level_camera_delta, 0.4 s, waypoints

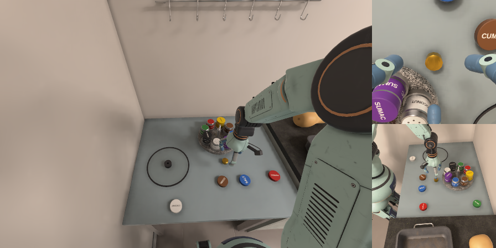R 215 594 349, -1 100 0, -95 0 -30, 78, tips 0 -47 146, 40 23 147, -41 24 147. Base. Camera 692, 0 74 68, 100 0 0

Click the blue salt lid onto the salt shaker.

R553525430499500499499t500500500i500500500m500500500
